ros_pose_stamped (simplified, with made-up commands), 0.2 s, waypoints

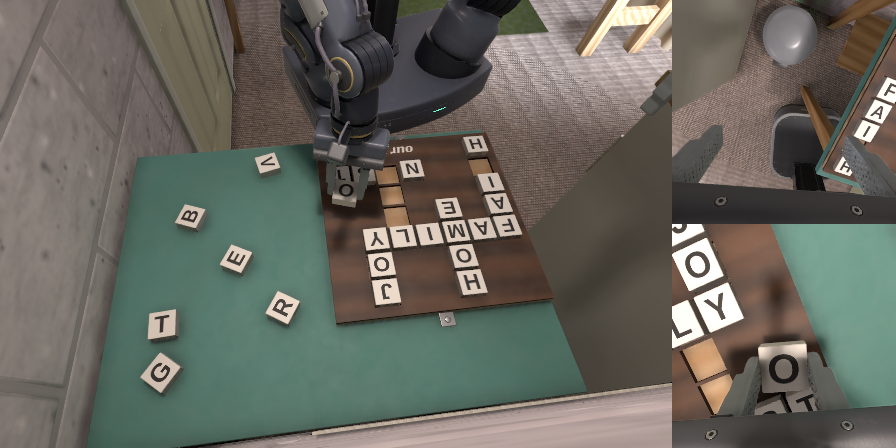R 368 -270 78, 16 -11 -98, -55 -83 0, 41. L 501 200 244, 0 0 -100, 0 -100 0, 110. Base. Camera 697 -434 615, -44 20 -88, 38 92 1
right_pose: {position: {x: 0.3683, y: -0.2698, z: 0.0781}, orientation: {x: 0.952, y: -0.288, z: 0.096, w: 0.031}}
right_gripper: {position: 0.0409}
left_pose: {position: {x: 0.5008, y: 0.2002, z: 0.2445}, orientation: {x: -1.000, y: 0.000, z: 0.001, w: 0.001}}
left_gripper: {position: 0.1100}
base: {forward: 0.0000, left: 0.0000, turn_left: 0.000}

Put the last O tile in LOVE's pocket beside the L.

right_pose: {position: {x: 0.3997, y: -0.2207, z: 0.0738}, orientation: {x: 0.975, y: -0.198, z: 0.101, w: 0.019}}
right_gripper: {position: 0.0330}
left_pose: {position: {x: 0.5009, y: 0.2003, z: 0.2444}, orientation: {x: -1.000, y: 0.000, z: 0.000, w: 0.000}}
base: {forward: 0.0001, left: 0.0001, turn_left: 0.000}
